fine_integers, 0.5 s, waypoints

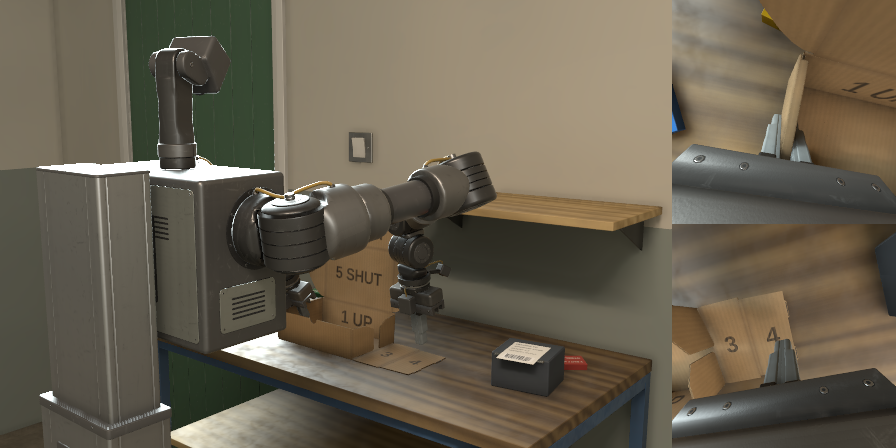R 589 -121 67, 20 0 -98, 1 -100 0, 0. L 609 256 26, 46 1 -89, 0 -100 -1, 9. Base. Camera -758 -1097 598, 73 66 -17, 67 -74 -1
58940,-12107,6658,-31221,-118,-3098,0,60863,25624,2648,-30444,18,-7412,939,0,0,0

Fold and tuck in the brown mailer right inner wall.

59754,-14480,1234,-32157,-258,-2759,39,61155,25649,1383,-30379,55,-7883,782,-2,0,-1
